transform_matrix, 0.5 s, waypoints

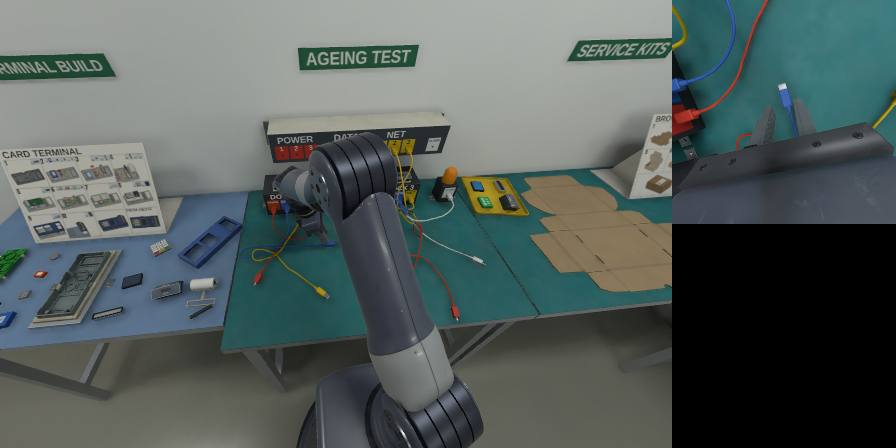R 539 127 45, -1 -35 -94, -100 2 1, 29. Base. Head -6 47. Camera 21 146 654, 68 -7 -73, -10 -99 0
matrix: -0.014 -1.000 -0.014 0.539 -0.938 0.018 -0.345 0.127 0.345 0.009 -0.938 0.045; gripper: 0.029
base: 0.000 0.000 0.000
head: -0.104 0.821

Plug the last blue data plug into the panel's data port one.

matrix: -0.021 -1.000 -0.018 0.534 -0.938 0.026 -0.346 0.115 0.346 0.010 -0.938 0.017
